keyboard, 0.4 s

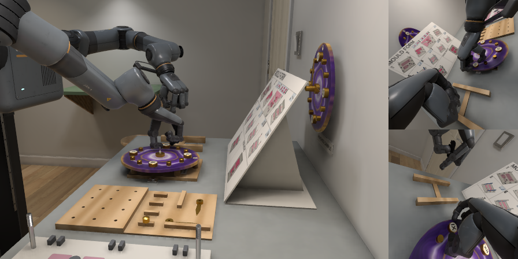R -79 285 902, 0 100 -1, 83 0 56, 16, tips 17 23 108, 26 69 109, 6 44 74, -13 40 66. L -71 212 1061, -1 100 0, -68 0 74, 0, tips 28 -41 82, 24 -50 125, 6 -44 75, -13 -40 67. Base. Camera 313, 0 25 97, 100 0 0

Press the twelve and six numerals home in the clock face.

R> d2 r21 s3 i1 q1 l1 L> a19 f2 s44 k4 e2 l3 thumb -3 -2 0 index 0 2 -1
